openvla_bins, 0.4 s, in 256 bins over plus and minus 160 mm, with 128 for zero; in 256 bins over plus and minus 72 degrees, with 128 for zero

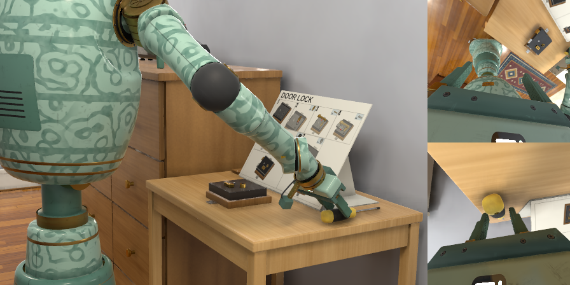R 296 158 1448, 57 62 54, -58 -15 80, 45. L -194 -215 1736, 7 100 -1, 76 -6 -65, 110. Base. Camera 1237, 1 -98 -18

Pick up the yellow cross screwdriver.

129 136 129 128 128 128 103 128 128 128 128 128 128 255 128 128 128
